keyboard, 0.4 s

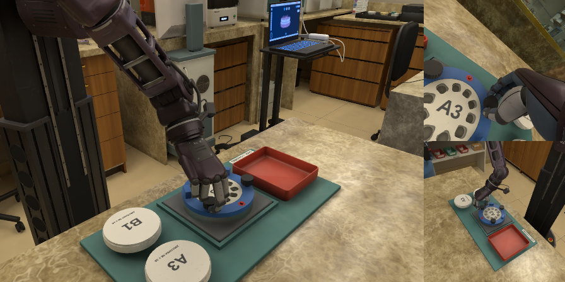R -3 362 482, -1 100 1, 59 1 -80, 18, tips 12 23 104, 20 53 105, 5 54 105, -8 34 48, -18 34 44. Base. Camera 427, 0 45 89, 100 0 0

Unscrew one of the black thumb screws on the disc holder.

> s1 q42 x16 thumb 3 16 -9 index -1 -8 -3 middle -1 -9 -3 ring -1 1 -1 little 0 1 -1
